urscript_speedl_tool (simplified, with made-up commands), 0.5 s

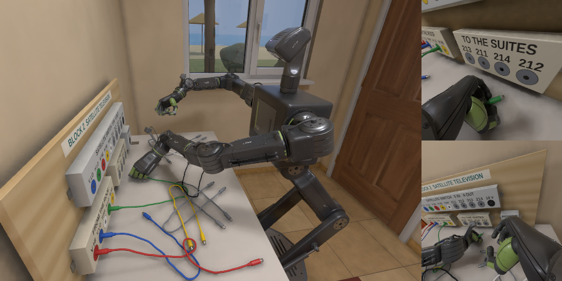R -205 365 972, 9 65 -76, -99 0 -12, 9, tips 18 29 106, 18 64 108, 6 43 75, -10 40 66, -21 39 59. L -314 577 785, -44 87 23, 46 0 89, 9, tips 18 -29 106, 18 -64 108, 6 -43 74, -9 -40 66, -21 -39 59. Base. Camera 574, 1 45 89, 100 -3 0

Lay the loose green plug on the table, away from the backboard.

right: speedl(in_tool([0.000, 0.000, 0.000, 0.00, 0.00, 0.00]), a=5)
right: rq_move(229)
right: set_thumb([0.000, 0.000, 0.000])
right: set_index([0.000, 0.000, 0.000])
right: set_middle([0.000, 0.000, 0.000])
right: set_ring([0.000, 0.000, 0.000])
right: set_little([0.000, 0.000, 0.000])
left: speedl(in_tool([0.000, 0.000, 0.000, 0.00, 0.00, 0.00]), a=5)
left: rq_move(254)
left: set_thumb([-0.001, -0.010, -0.001])
left: set_index([0.003, 0.020, 0.000])
left: set_middle([0.000, 0.000, 0.000])
left: set_ring([0.000, 0.000, 0.000])
left: set_little([0.000, 0.000, 0.000])
set_base([0.000, 0.000, 0.000])
